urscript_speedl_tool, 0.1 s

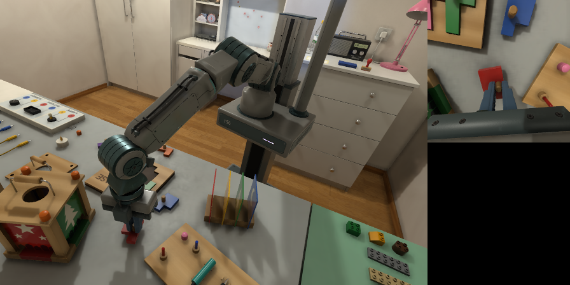R -146 517 344, 0 100 1, 98 0 -18, 11. Base. Camera 560, 6 58 82, 99 -10 0

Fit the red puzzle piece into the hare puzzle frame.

speedl(in_tool([0.050, -0.034, -0.146, 0.08, 0.03, 0.44]), a=5)
rq_move(255)
set_base([0.000, 0.000, 0.00])
